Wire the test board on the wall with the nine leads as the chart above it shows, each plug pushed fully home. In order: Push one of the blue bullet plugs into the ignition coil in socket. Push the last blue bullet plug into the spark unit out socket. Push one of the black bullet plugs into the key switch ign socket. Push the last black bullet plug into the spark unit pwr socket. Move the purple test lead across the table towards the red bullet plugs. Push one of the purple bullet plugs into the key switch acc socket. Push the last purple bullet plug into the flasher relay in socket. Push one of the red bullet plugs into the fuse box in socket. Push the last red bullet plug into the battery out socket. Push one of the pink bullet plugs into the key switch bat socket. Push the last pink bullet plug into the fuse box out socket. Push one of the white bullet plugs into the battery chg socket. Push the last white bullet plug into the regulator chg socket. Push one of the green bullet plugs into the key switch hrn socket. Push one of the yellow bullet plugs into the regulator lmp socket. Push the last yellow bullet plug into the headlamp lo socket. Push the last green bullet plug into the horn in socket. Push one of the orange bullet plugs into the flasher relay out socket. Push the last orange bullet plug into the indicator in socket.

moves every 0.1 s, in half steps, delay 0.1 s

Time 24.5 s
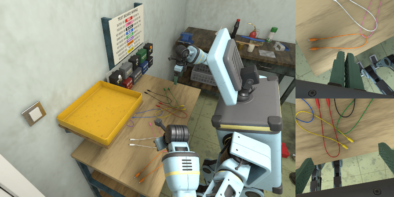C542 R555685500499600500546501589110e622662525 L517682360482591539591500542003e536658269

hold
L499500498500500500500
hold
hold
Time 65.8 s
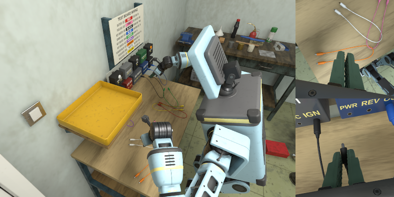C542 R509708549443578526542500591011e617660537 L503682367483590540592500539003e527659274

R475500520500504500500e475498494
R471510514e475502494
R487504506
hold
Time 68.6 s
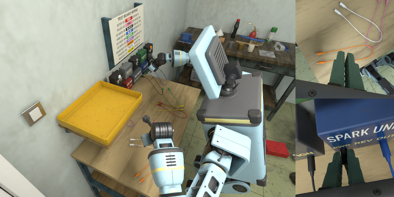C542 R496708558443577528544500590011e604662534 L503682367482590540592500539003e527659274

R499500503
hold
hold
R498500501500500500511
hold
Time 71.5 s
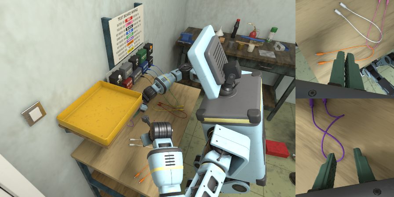C542 R473733456442579480468500595031e569673508 L503682367483590540592500539003e527658274

R498504501
hold
hold
R491514494500500500491
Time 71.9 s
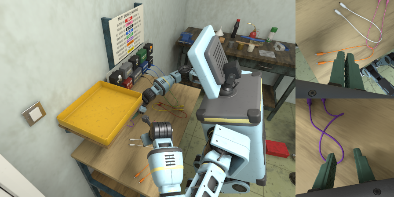C542 R472735456441579480468500595031e568675507 L503682367482590540592500539003e527659274

R483528487
R477536482502500499500
R473536484
R478532488
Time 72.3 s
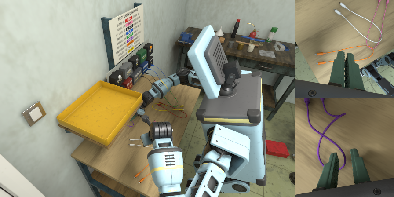C542 R468741453442579481468500595022e565678503 L503682367482590540592500539003e527659274

R482526495
R485518495
R488516496
hold
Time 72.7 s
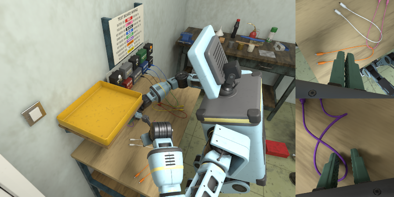C542 R464747451442579481468500595022e562682496 L503682367482590540592500539003e527659274

hold
hold
R498504501500500500478
hold
R498504501
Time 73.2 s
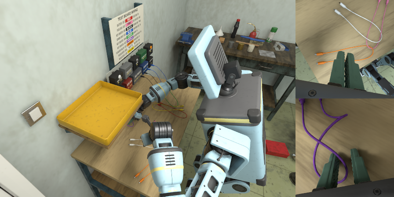C542 R464747451442579480468500595011e562682496 L503682367482590540592500539003e527659274

hold
R502496506500502500500
R509482511500504500500e505480518
R532476517500512500500
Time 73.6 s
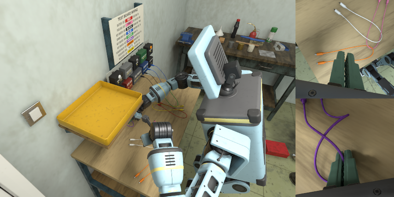C542 R464746451442579481469500595002e562682497 L503682367483590540592500539003e527659274

R564484530500522500500
R583494542500528500500
R589500548500530500500
R590502545499532498500
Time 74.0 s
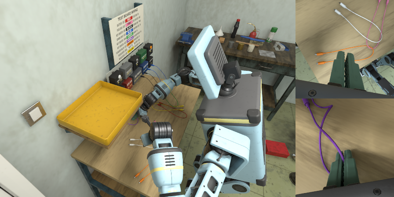C542 R476743458439579489482500598002e569679508 L503682367482590541592500539003e527659274

R590502545499534498500
R588500546500534500500e553506542
R588502546500534500500e551504539
R590502545499534498500
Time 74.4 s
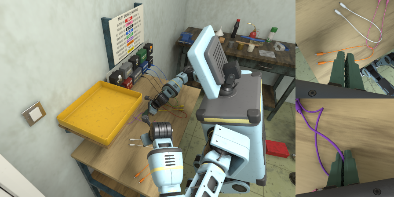C542 R495743468438579504507500600002e582681519 L503682367483590541592500539003e527659274

R591504547501534497500
R587498544502534499500
R583500542500530500500e549504526
R572502535500524500500
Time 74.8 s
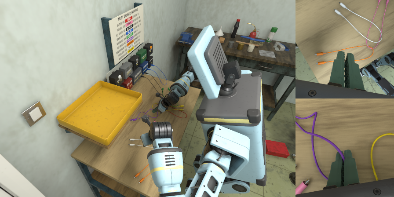C542 R516742478442579521534500594002e596683527 L503682367483590541592500539003e527659274

R556502529502518499500
R535502518501512497500
hold
R501500502
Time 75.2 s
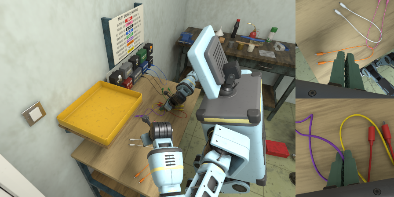C542 R526743483445579528545500589002e601684530 L503682367482590540592500539003e527659274

R500500500500500500500
hold
hold
hold
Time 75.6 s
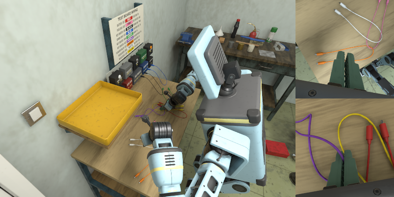C542 R527743483445579528545500589002e601684530 L503682367482590540592500539003e527659274

R500500500500500500529
hold
hold
hold
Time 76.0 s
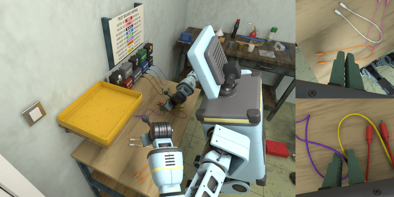C542 R527743483445579528545500589018e601684530 L503682367482590540592500539003e527659274

hold
hold
R498492501
R497468499500498500500
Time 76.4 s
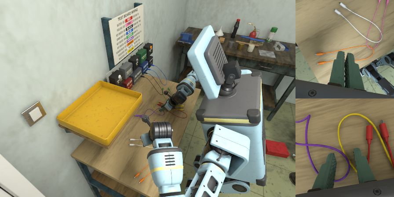C542 R527743483445579528545500589031e601684530 L503682367482590540592500539003e527659274

R484450494500488500500
R452450481500462500500e493458507
R427458471500440500500e489454505
R419468466498432501500e486458500
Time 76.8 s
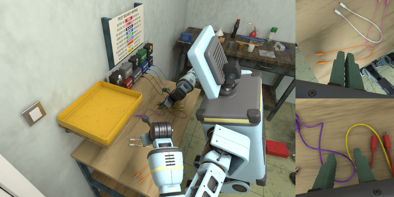C542 R522734482442579521533500594031e601678531 L503682367482590540592500539003e527659274

R418478464498430501500
R419492461498430501500
R426508466498442501500
R449528480499468503500
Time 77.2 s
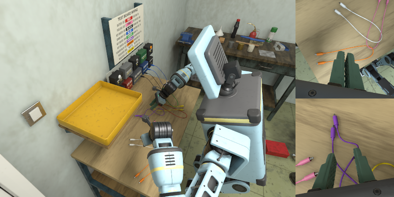C542 R505730474440579489483500599031e595671530 L503682367482590540592500539003e527659274

R476536492
R495526496500498500500
hold
hold
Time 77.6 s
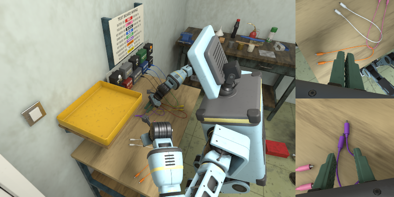C542 R498735471441579480469500595031e590673527 L503682367483590540592500539003e527659274

hold
R496506498500514500500
R493508493502528499500e480512487
R490510488502534499500e473516479
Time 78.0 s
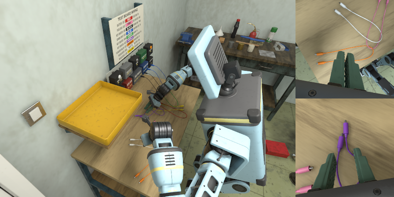C542 R497737470440579486478500598031e589674525 L503682367482590540592500539003e527659274

R487510487500538500500e470522474
R483518485500538500500e464528469
R479528482500532500500e460530464
R475528487500518500500
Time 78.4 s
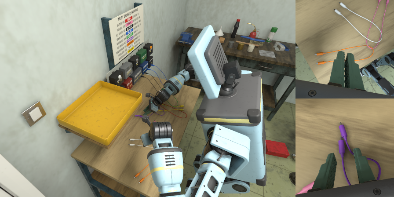C542 R494739468439579501502500600031e583678521 L503682367483590540592500539003e527659274

R478528495
R484524501
R488518500500500500500
R493508500
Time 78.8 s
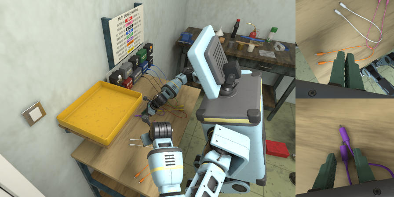C542 R490745467439579504507500600031e578683516 L503682367482590540592500539003e527659274

hold
hold
R500500500500500500470
hold
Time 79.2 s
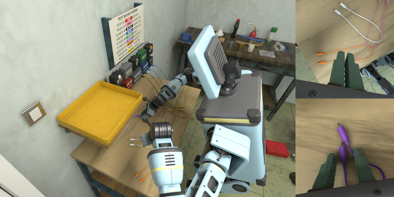C542 R489745467439579504507500600030e578683515 L503682367482590540592500539003e527659274

hold
hold
hold
hold
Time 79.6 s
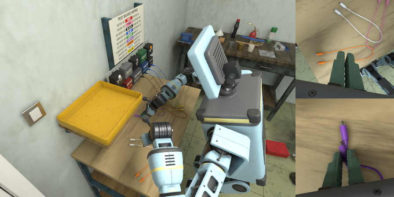C542 R489745467439579504507500600011e578683515 L503682367482590540592500539003e527659274

R499500498
R499500491
R499500487
R499500484
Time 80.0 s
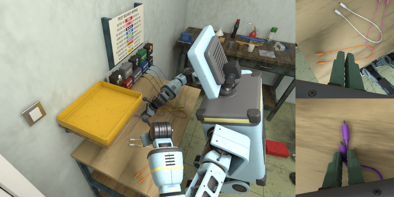C542 R489745466439579504507500600011e578683515 L503682367482590540592500539003e527659274

R500500488500500500510
R500500496500500500507
hold
hold
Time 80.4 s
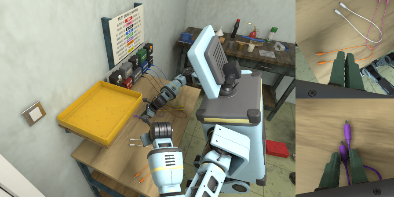C542 R489745464439579504507500600018e577684514 L503682367482590540592500539003e527659274

hold
hold
R496504498500502500500
R493506497500504500482
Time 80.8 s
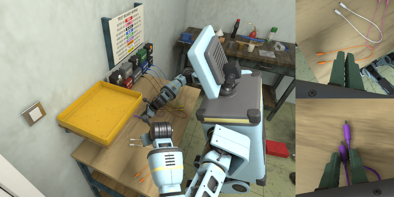C542 R489746464439579505508500600018e576684514 L503682367482590540592500539003e527659274

R493506497500504500500
hold
hold
R499502498
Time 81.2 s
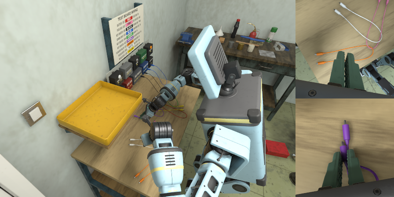C542 R488746463439579506510500600011e576684513 L503682367482590540592500539003e527659274

R499480498
R500454504500502500500e499470510
R508432535500508500500e512456526
R517426568500516500500e530454540
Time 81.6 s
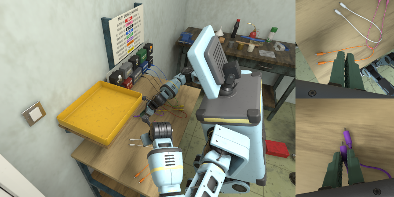C542 R488739464439579507511500599011e576682514 L503682367483590540592500539003e527659274

R521430593500524500500e543460546
R526440604500526500500e549466544
R528448608500528500500e553470542
R526448609501526502500e555470538
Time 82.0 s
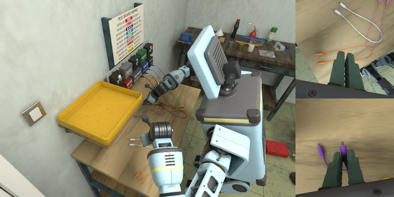C542 R494724487441579519530500595011e587671525 L503682367483590540592500539003e527659274

R528448608501522502500e555470534
R528446608500518500500e555472531
R527448606500512500500e559474529
R521450605500508500500e559476526
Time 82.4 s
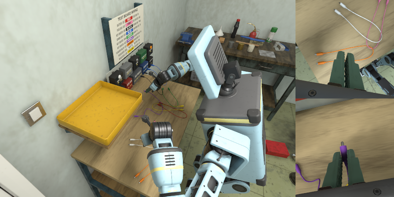C542 R499714508444578526542500591011e596667530 L503682367483590540592500539003e527659274

R508462602e541482517
R491476591
R471494563
R463508535
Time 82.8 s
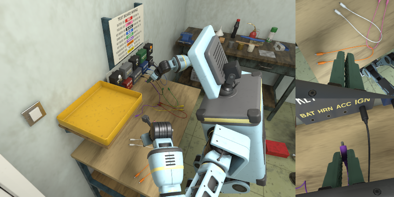C542 R500707528444579527544500590011e605663534 L503682367482590540592500539003e527659274

R474510514
R490502504
R499498498501500502500
hold
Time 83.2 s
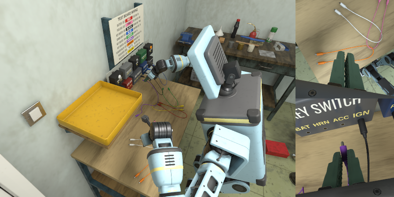C542 R495708531444578527544500590011e602664533 L503682367482590540592500539003e527659274

hold
R490500514
R480496524
R476496522
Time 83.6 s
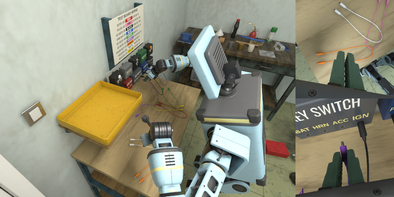C542 R494708533444578527544500590011e601664533 L503682367482590540592500539003e527659274

R479498516
R482500509
R486498509
R486498509
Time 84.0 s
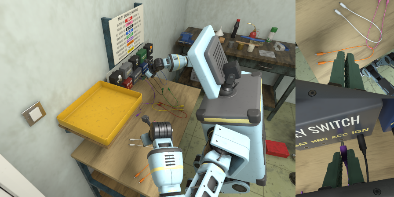C542 R489708536444578527544500590011e597664531 L503682367482590540592500539003e527659274

R484500508501500502500
R480500510502500503500
R477500512503500505500e490496495
R472500515503500508500
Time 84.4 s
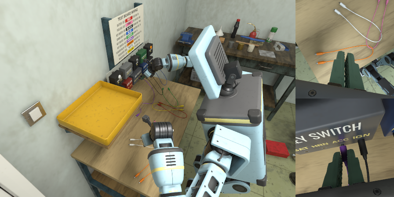C542 R488708536444578527544500590011e595664530 L503681367482590541592500539003e527659274

R470500516504500510500
R475498513
hold
R489500509502502503500
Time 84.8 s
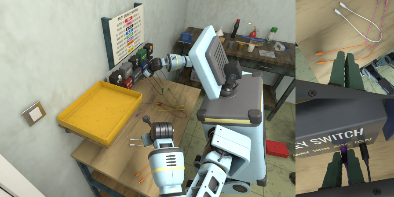C542 R486708537443578527543500590011e594664529 L503681367482590541592500539003e527659274

R496502505500500500500
R499502503
R501502502500500500500
hold
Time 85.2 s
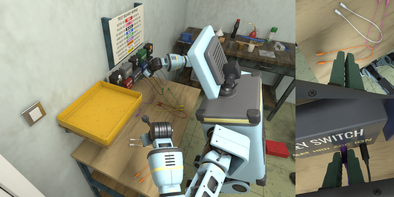C542 R486708537444578527543500590011e594664530 L503682367482590540592500539003e527659274

hold
R501502502500500500511
hold
R500500500
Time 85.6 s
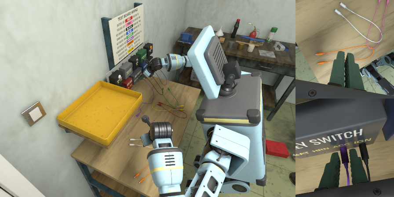C542 R487708537444578527543500590022e595664530 L503682367483590540592500539003e527659274

hold
R510492494
R528478485
R540474465500490500500
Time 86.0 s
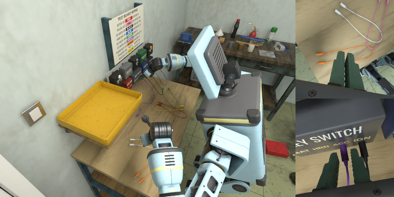C542 R488707536444578527543500590022e595664530 L503682367483590540592500539003e527659274

R539486438501472502500
R521508418502454503509e535502514
R500528410500440504500
R488542410500432504500
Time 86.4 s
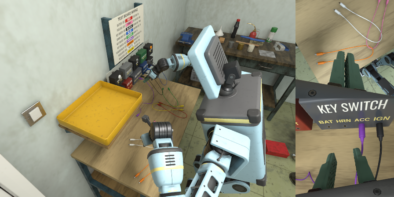C542 R494706520436576509514500599031e604664534 L503682367482590541592500539003e527659274

R485548413500430504500
R484548415499430506500
R487548416499432506500
R491548415499432506500
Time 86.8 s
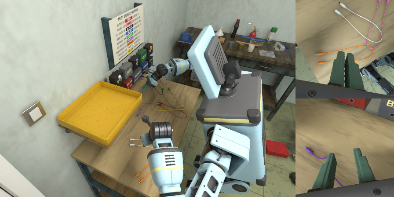C542 R491717501438574475464500593031e601671532 L503682367482590540592500539003e527659274

R493550414499430506500
R494554416498434504500e451546467
R495560421498440504500e449544461
R494560438498458504500
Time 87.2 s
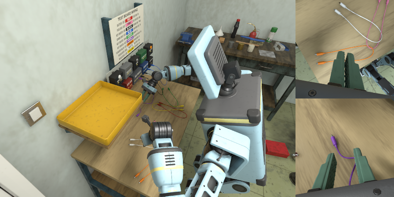C542 R490726486452572450428500570031e594679527 L503682367482590540592500539003e527659274

R492556460498480501500
R493540481
R496518493
hold
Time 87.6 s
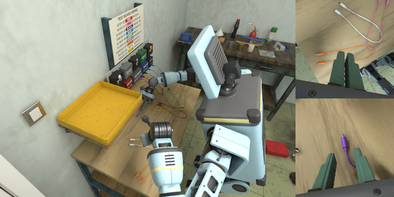C542 R488737478459571443419501559031e587687521 L503682367482590540592500539003e527659274

hold
R493512493501498502494
R487522482501496502500
R483530473
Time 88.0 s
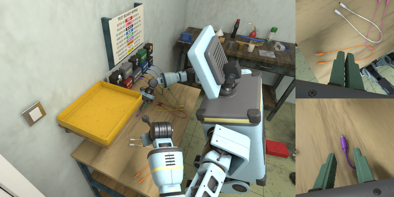C542 R487738477459571442419500558025e586687520 L503682367482590540592500539003e527659274

R480530472
R483528477
R488520484
R491516486
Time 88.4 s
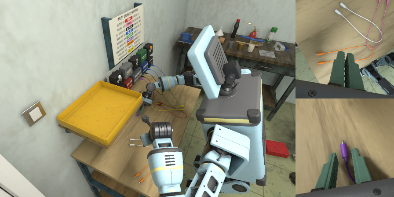C542 R483744472459571442418500557025e581691515 L503682367482590540592500539003e527659274

R494514490502500499475
R496508493
hold
hold
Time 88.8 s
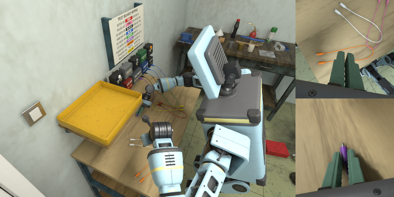C542 R482746470460571443418500557011e580692513 L503682367482590540592500539003e527659274

R500498500
R500476500e501482509
R500448504e505468518
R507416522498510501500e518454536
